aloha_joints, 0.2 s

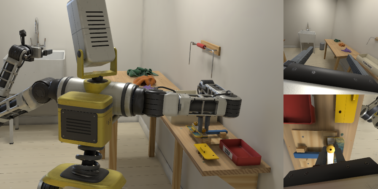R joints 81 65 -81 92 -94 91 166, 458 -369 887, 0 0 -100, -66 75 0, 25. L joints 0 57 61 136 -116 75 15, 372 442 1212, 99 10 -7, 10 -99 -6, 110. Torso joints 358. Base. Camera -1228 -519 1495, 93 25 -26, 27 -96 4
[-0.007, 1.003, 1.061, 2.371, -2.032, 1.315, 0.267, 1.00, 1.410, 1.130, -1.411, 1.614, -1.641, 1.591, 2.901, 0.23, 0.358, 0.000, 0.000, 0.000]

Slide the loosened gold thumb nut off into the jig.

[-0.007, 1.004, 1.061, 2.371, -2.033, 1.315, 0.268, 1.00, 1.408, 1.130, -1.412, 1.613, -1.642, 1.588, 2.791, 0.00, 0.358, 0.000, 0.000, 0.000]
